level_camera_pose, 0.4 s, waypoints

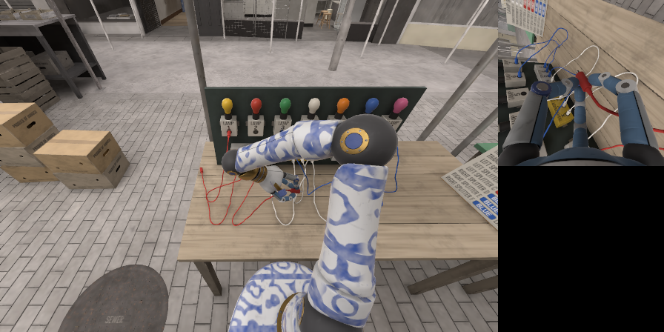R 157 539 412, 79 60 9, -61 79 6, 12, tips 0 -12 145, 19 11 145, -8 3 145. Base. Head 0 46. Camera 774, 0 72 70, 100 0 0
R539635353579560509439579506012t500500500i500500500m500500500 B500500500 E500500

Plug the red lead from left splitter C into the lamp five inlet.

R550620361571561536438578491000i497498499m503500499 E499500
